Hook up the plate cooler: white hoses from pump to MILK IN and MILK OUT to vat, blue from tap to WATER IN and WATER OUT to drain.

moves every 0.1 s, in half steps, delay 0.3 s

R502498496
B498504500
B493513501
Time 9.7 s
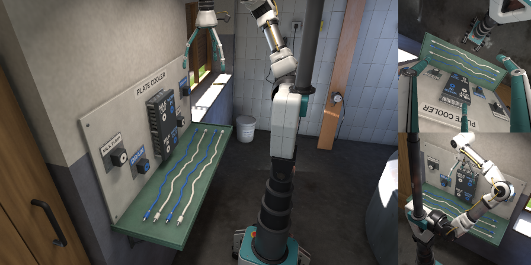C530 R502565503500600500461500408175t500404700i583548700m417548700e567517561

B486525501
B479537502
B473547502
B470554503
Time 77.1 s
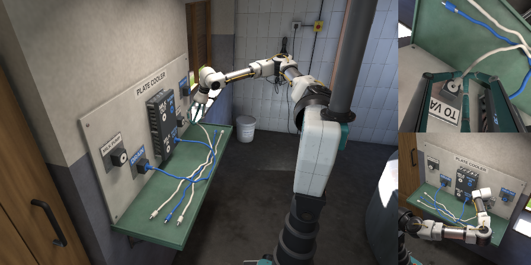C530 R480661554468594507477500403002t500487698i503505700m499505695e595582549

R496494498496498485500
R496494498494498482500
R498494497495498484500
R498494497496500488500
R499496496498500491500
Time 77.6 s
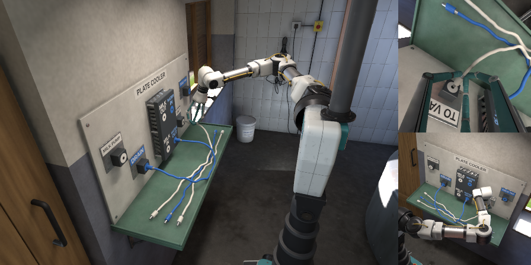C530 R480661554474597505478499402002t500487698i503505700m499505695e591581549

R500496497
hold
hold
R492498503500498497500
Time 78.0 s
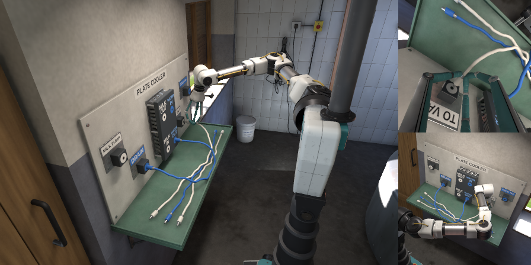C530 R480661554480598503478498402002t500487698i503505700m499505695e586579548

R484500505498496494500
R476500508
R476500505
R485498504
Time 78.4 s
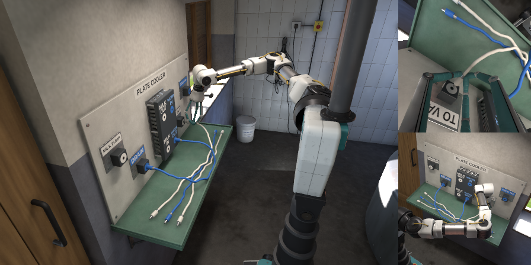C530 R479661554481598503478499402002t500487698i503505700m499505695e584579548

hold
hold
hold
R491496502
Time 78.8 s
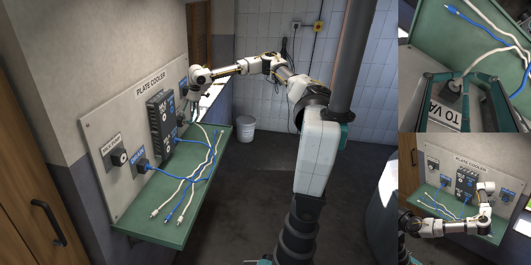C530 R476661555483599501479498402003t500487698i503505700m499505695e580579547

R487496502
R480496503e478492494
R478498504
R476496505
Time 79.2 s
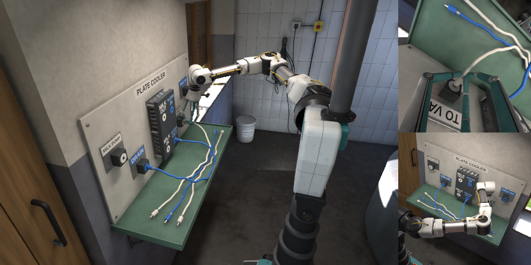C530 R476661556483599501479498402003t500487698i503505700m499505695e579579547

R474496505501498502500
R470496507
R466496508
hold
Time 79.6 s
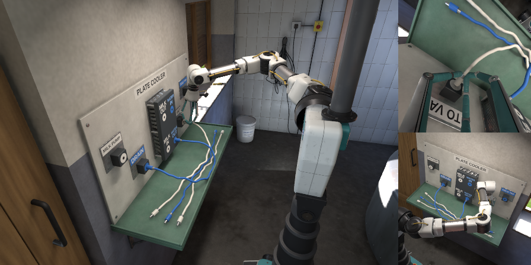C530 R475661556484599501479498402003t500488698i504505700m500506695e576578546

R474496505
hold
hold
R487496502
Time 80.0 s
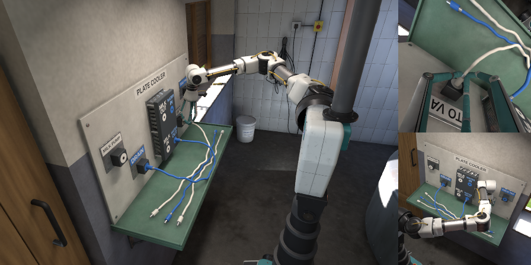C530 R473661557484599501480498402004t500488698i504506700m500506695e574578545

R499496498
R506494495
R512494493
R512494493
hold
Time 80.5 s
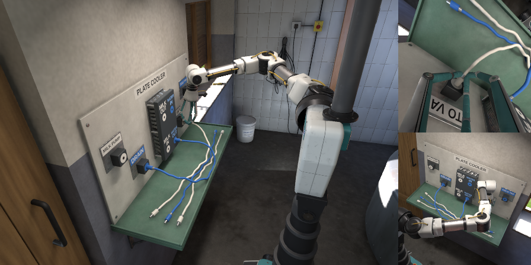C530 R473661556484599501480498402003t500488698i504506700m500506695e576578546

hold
hold
R508496491t500537482i455470466m535475476
Rt500518492i477484484m515486491
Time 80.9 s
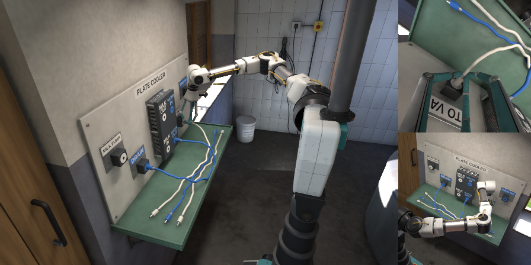C530 R474661556483598502480498402003t500488698i503505700m499506695e578578547

R510496487t500496500i507500497m490501502
R515496486t500488502i518507500m481507505
R518490487t500488502i521508500m480508505
R517480490t500490502i519508502m487506503
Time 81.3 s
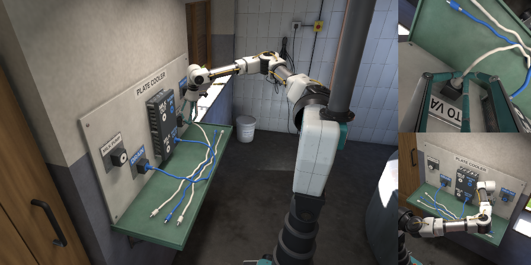C530 R474661556482598502480498402005t500486697i504505699m497505695e579578547

R517464490t500498500i505503500m496502500
R520444487t500501500i499500500
R524422472500496500500i496498500e528480501
R524412449500490503500e530472500
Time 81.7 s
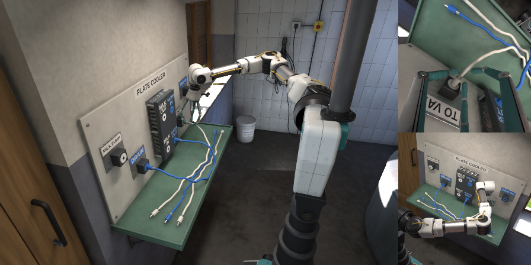C530 R477657554483599502480498402040t500474700i524514699m478512700e581578547

R509428413498480504500
R494456379499472506500
R477482357499466506500
R470496347498462507500e467490493
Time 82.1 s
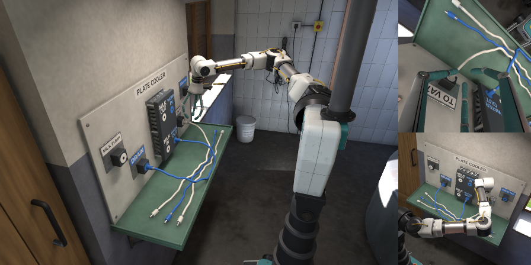C530 R480645545481598500487498401036t500475700i521512699m478512699e586574547

R467500347496460508500
R470500347496460508500
R471500349496460508500
R468500349496460508500e445490484
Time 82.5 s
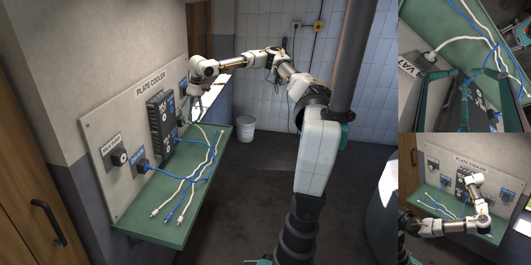C530 R475644523478597496506497400036t500475700i521512699m478512699e581571546

R468500349496460508500e436488478
R468500349497460510500e430488473
R468500349497460510500e428492471
R468500349497462510500
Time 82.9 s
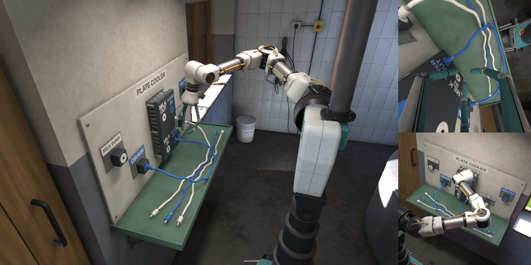C530 R470644497475596489530496405036t500475700i521512699m478512699e571569543

R467504350496462508500
R465510351498462507500e415504457
R463522352498462507500e414508452
R462534356497462510500e412516446
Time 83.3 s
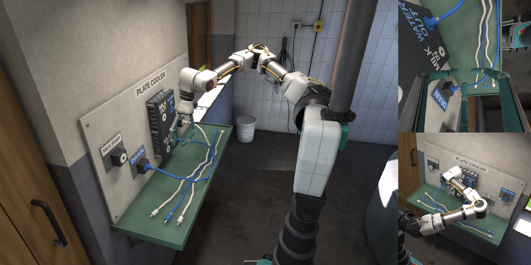C530 R463645468474595481553497415036t500475700i521512699m478512699e557568537

R459552363497464510500e413530445
R456568373499466508500e413544441
R456584383498468507500e415554437
R456594393498472507500
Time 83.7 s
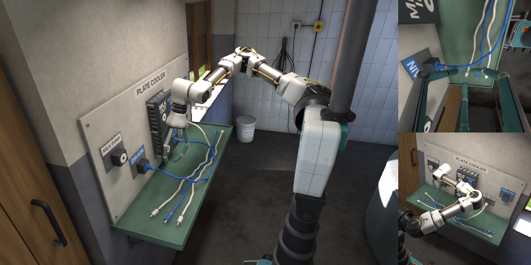C530 R457650446475594475569499427036t500475700i521512699m478512699e541570527

R463602415498478507500
R471602439499484506500
R482592466498490504500
R489572486e485546486
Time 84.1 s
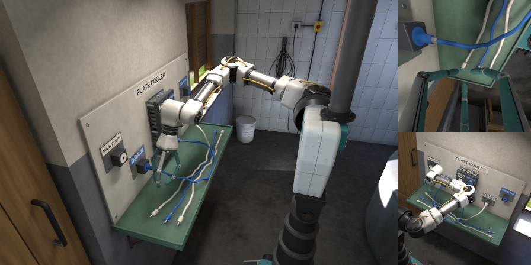C530 R449668426477592470581501441036t500475700i521512699m478512699e526579516

R496544495
hold
hold
R502500499
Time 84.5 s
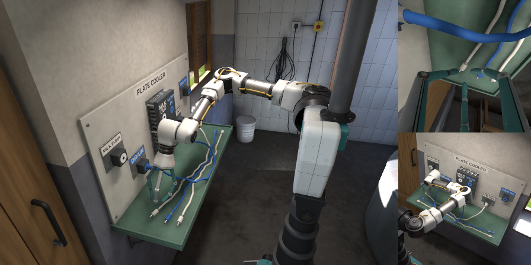C530 R447679423477592468583501444036t500475700i521512699m478512699e522588512

hold
hold
hold
hold
hold
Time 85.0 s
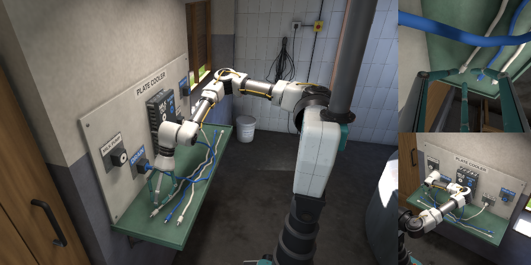C530 R447680423477592468583502444036t500475700i521512699m478512699e523588513

hold
Rt500496500i487493501m508495500
hold
R500500497i487493500
Ri494496499
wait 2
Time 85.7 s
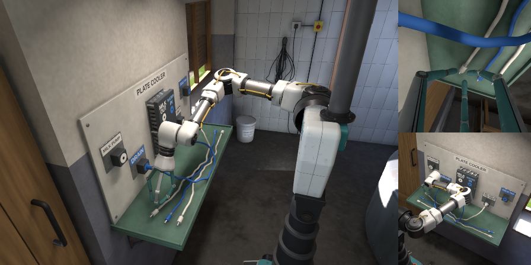C530 R447680423476592468583502444022t500471700i507504700m486508699e523588513

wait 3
R506522495502506499500
R511546494502510499500
R512562493502512499500
R506556495
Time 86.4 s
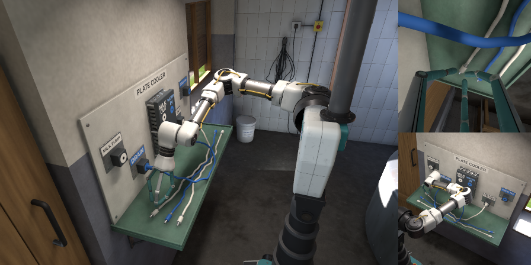C530 R447682423476592469582502442021t500471700i506503699m486508699e522589512

R505538496
hold
hold
R500498497
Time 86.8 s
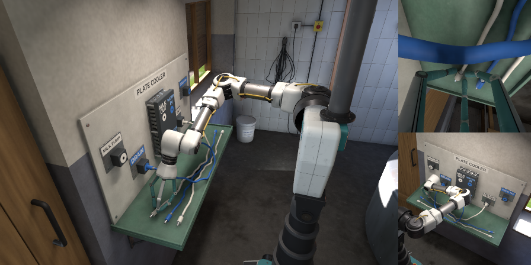C530 R448691423475592470579501439021t500471700i506503699m486508699e522595511

Ri501501501
Ri501501502
Rt500504500i519511500m492505500
R502498496i522513500
R504498495i524513499m494504500
R505496496i519510501
R503494498i516508502
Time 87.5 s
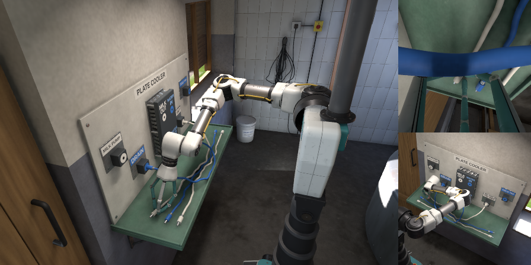C530 R448691423475592470579502439026t500473700i510506698m483510699e522595511

R503490498i513507503
R503482498i510505503
R503470498i507503503
R503460498i503500502
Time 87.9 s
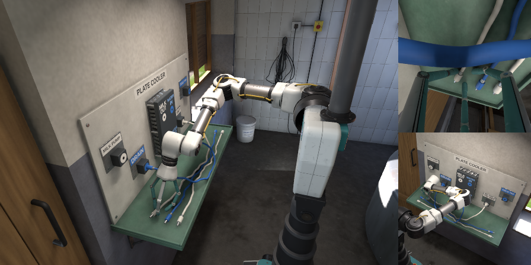C530 R448690423475592470579502439039t500475700i525515697m479512699e522594512

R502454499i492495501e502472503
R500460497i489494499e502474503
R500468497i490495499e501480502
R500480497e501490502
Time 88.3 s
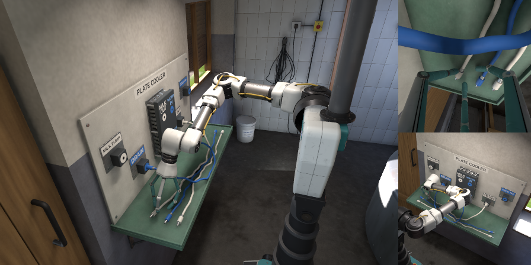C530 R448685423475592470579501439045t500475700i533518700m479512699e522591512

Re501496502
hold
hold
Rt500496500i490494500m508495500
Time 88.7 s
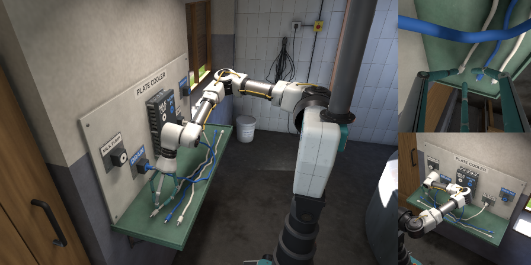C530 R448680423475592470579502439036t500475700i522513699m479512699e522588512

Ri487492500
Ri486492500
Rm502499500
hold
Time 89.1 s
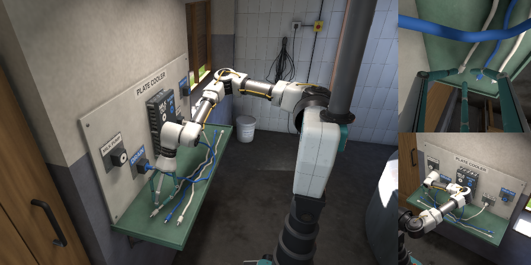C530 R448680423475592470579502439026t500472700i511506700m486508699e522588512

hold
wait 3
R502524499
R500548500500498500500
R500564500
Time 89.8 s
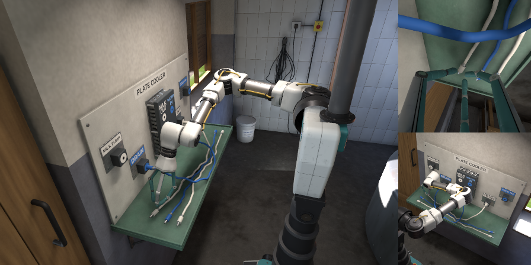C530 R448680423475592470579502439021t500471700i506503699m487508699e522588512

R499556498
R503538498
hold
hold
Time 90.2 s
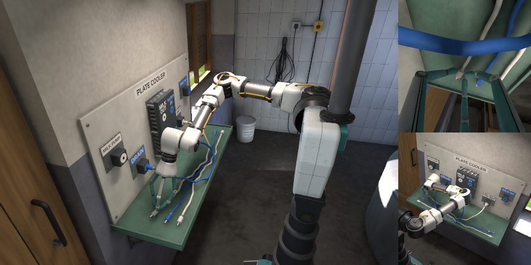C530 R448689423476592470580501440021t500471700i506503699m487508699e522594512

hold
hold
Rt500515500
Ri502500501
Rt500512500
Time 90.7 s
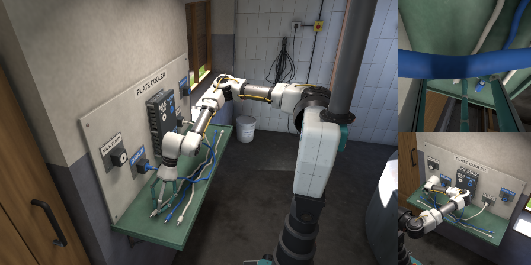C530 R448691423476592470580501440020t500471700i505503699m487508699e522595512

Rt500507499i503500501
Rt500510498i504499501
Rt500512497m499499500
Rt500514496i505496501m499497500
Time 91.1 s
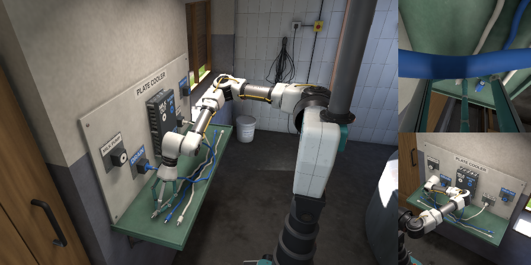C530 R448691423476592470580501440013t500483700i505504699m487508699e522595512

Rt500514496i505494501m500496500
Rt500515495i506491501m500494500
Ri506488501m501492500
hold
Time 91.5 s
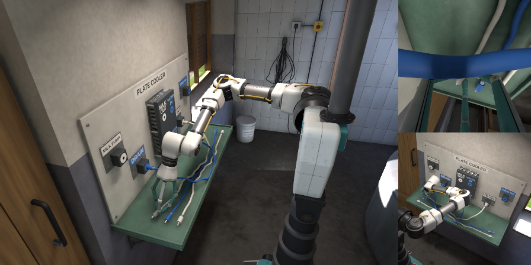C530 R448691423476592470580501440013t500486700i505506700m486509700e522595512

R500500497
hold
hold
Rt500517493i480486490m522487490
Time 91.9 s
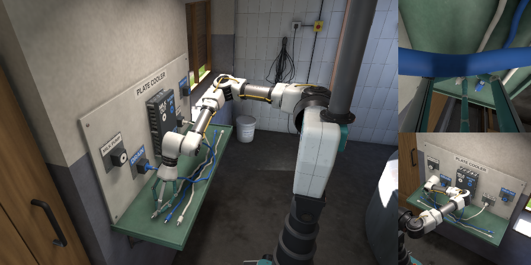C530 R448691423476592470580501440012t500486700i505505700m486508701e522595512

Rt500533485i462476476m541476477
Rt500546475i448468460m554468462
Ri450468461m543470468
Rt500542479i453470465m538473473
Rt500534484i461474474m529478482
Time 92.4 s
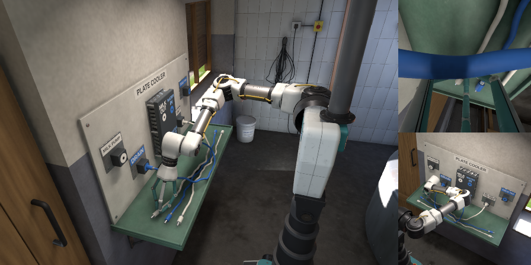C530 R448691423476592470580501440003t500487699i504505699m499506696e522595512

Rt500532486i463476476m527479484
R500498497
Re503494500
hold
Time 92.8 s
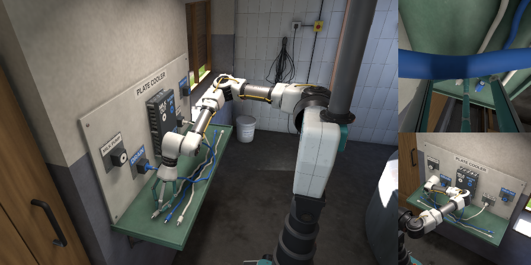C530 R448691423476592470580501440003t500487699i504505699m499506695e522595512

hold
hold
R502494499
R505472496
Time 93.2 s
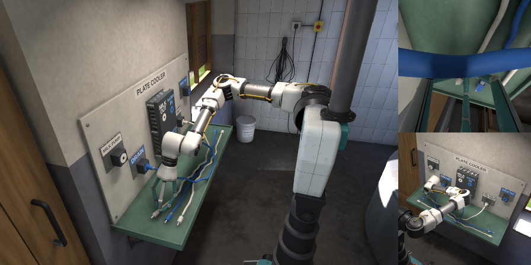C530 R448691423476592470580501440003t500487699i504505700m499506695e522595511

R510446497500504500500
R522418499502518499500
R534406502500534497500
R543406507502552496500e517442520
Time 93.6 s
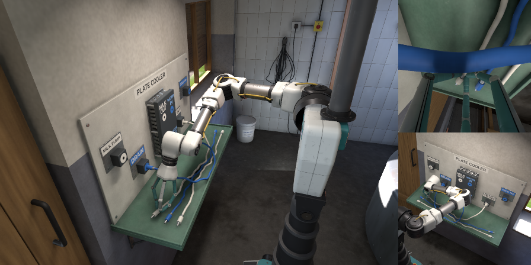C530 R448688423475592470579501439003t500487699i504505700m499506695e522593512

R548414511502564493500t500537483i458473471m532476480
R552420516502570493500t500540480i454470466m536474475
R554416525502572493500t500544477i450468461m541471471
R560410540501572494500
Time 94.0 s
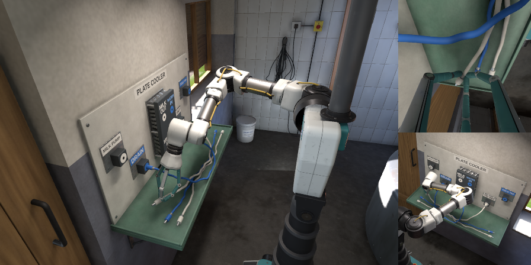C530 R456671425470593479557500418003t500488699i504505700m499506695e525584515

R563406557501572494500
R565402579502566496500
R562402596500556497500e577436552
R558402609500544497500
